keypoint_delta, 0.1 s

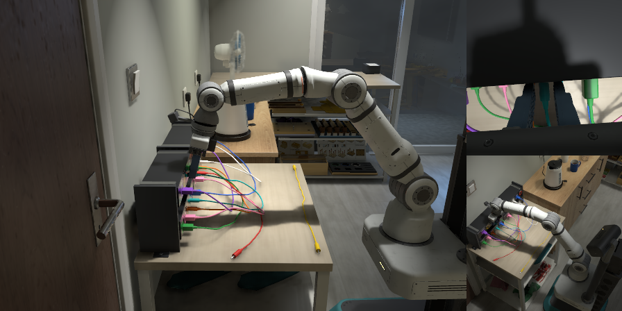R -118 468 1093, -25 97 1, 2 0 100, 21. Base. Camera 624, 0 36 93, 100 1 0

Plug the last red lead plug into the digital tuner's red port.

R512485494502500497497500497
